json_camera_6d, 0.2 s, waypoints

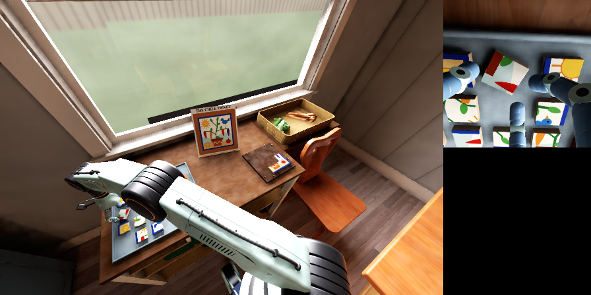R -450 273 669, 0 70 72, -1 -72 70, 50, tips 0 -53 146, 20 11 146, -20 12 146. Base. Camera 717, 0 -69 -72
{"arm": {"position": [-0.450, 0.273, 0.669], "rotation": [-1.000, 0.006, -0.005, -0.007, -0.715, 0.699], "gripper": 0.050, "thumb": [0.000, -0.053, 0.146], "index": [0.020, 0.011, 0.146], "middle": [-0.020, 0.012, 0.146]}, "base": [0.000, 0.000, 0.000]}

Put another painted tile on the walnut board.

{"arm": {"position": [-0.450, 0.279, 0.677], "rotation": [-1.000, 0.009, -0.008, -0.012, -0.719, 0.695], "gripper": 0.050, "thumb": [0.000, -0.053, 0.146], "index": [0.020, 0.011, 0.146], "middle": [-0.020, 0.012, 0.146]}, "base": [0.000, 0.000, 0.000]}
